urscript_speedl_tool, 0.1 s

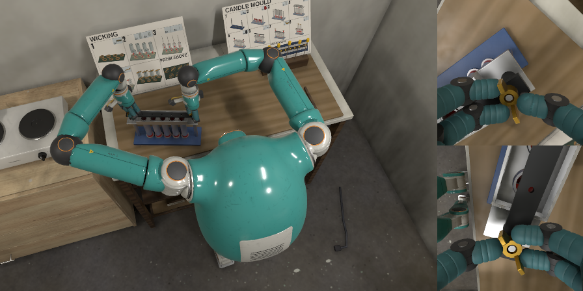R -120 1144 751, -1 100 0, -34 -1 94, 10, tips 0 -15 130, 12 9 131, -12 15 131. L -369 1140 760, 0 100 1, -78 -1 63, 8, tips 0 14 130, 12 -14 132, -12 -7 131. Base. Camera 2193, -2 88 47, 100 2 0

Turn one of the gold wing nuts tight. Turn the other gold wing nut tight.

speedl(in_tool([0.010, 0.001, -0.002, -0.01, 0.01, 2.07]), a=5) # right
rq_move(255) # right
set_thumb([0.000, 0.038, -0.020]) # right
set_index([0.000, -0.029, -0.006]) # right
set_middle([0.000, -0.022, -0.006]) # right
speedl(in_tool([0.000, 0.002, -0.005, -0.03, 0.00, 2.11]), a=5) # left
rq_move(255) # left
set_thumb([0.000, -0.042, -0.013]) # left
set_index([0.000, 0.022, -0.010]) # left
set_middle([0.000, 0.027, -0.010]) # left
set_base([0.000, 0.000, 0.00])
